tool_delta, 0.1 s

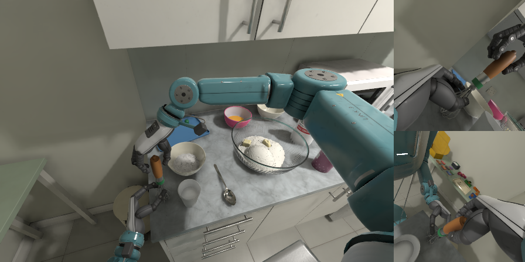R -117 364 272, 0 100 -2, -90 -1 -43, 36, tips 15 21 125, 21 72 126, 4 72 125. L -124 487 265, 71 -3 70, 71 2 -71, 17, tips 15 -29 124, 22 -60 125, 4 -63 125. Base. Head -22 41. Camera 560, 0 66 76, 100 0 0

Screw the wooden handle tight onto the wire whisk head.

R500501501500499443500t500500500i500500500m500500500 L499500500500500500485t500476491i499516493m500510497 B500500500 E501500
